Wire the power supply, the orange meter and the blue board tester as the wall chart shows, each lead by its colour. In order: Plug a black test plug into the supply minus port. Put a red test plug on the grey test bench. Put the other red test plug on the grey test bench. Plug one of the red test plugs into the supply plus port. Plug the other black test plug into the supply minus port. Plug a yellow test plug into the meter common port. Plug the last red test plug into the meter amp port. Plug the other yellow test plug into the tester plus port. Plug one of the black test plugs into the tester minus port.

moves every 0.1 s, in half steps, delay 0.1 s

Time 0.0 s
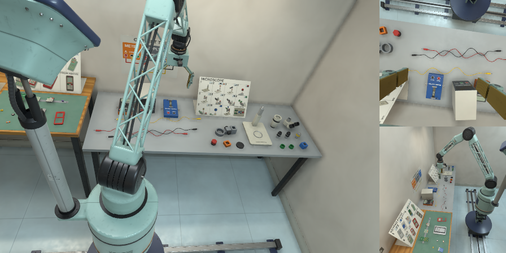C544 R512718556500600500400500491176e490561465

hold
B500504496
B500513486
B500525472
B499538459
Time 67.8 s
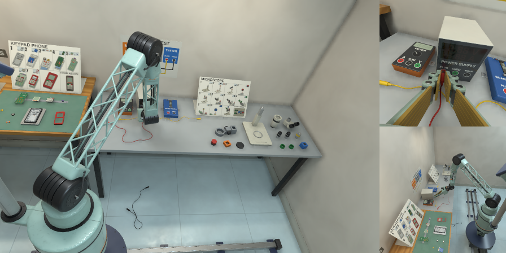C544 R465794572479559578596500527011e473628486

R497500515
R495500516
R495500516
R495500519
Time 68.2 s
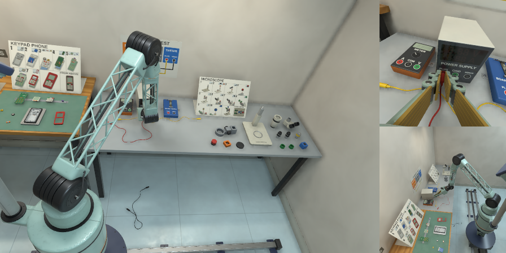C544 R464794573479560577596500527011e472628487

hold
R498500505
R499500503
hold
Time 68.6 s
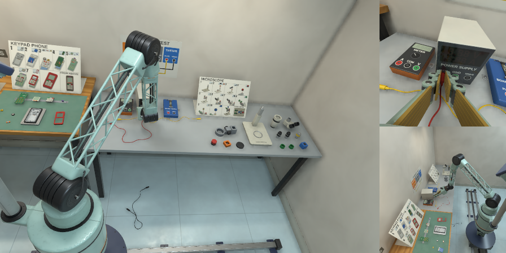C544 R464794575479560577596500527011e471628487

hold
hold
hold
hold
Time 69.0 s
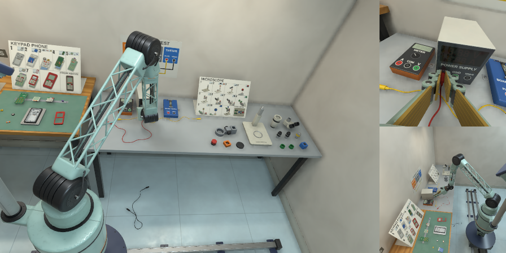C544 R464794575479559578596500527011e471628487

R500500500500500500500
hold
hold
hold
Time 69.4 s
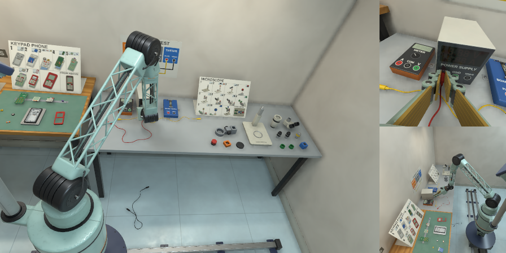C544 R464794575479559577596500527011e471628487

R500500500500500500515
hold
hold
hold
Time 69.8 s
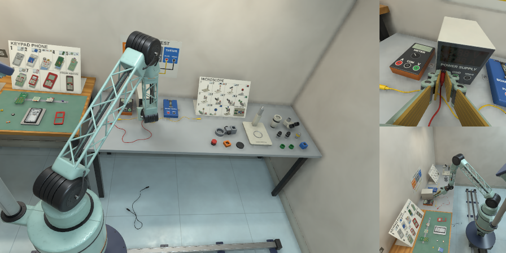C544 R464794575479559578596500527020e471628487

hold
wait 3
R503490489500498500500
R508478473
R516456443498494501500
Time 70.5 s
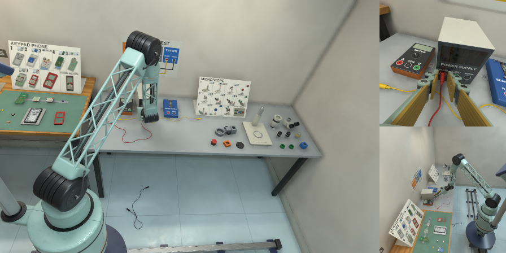C544 R464792573478559577596500528026e472627486

R522446417498490501500
R527442393497488502500
R524454383494486501500
R523466377493484499500
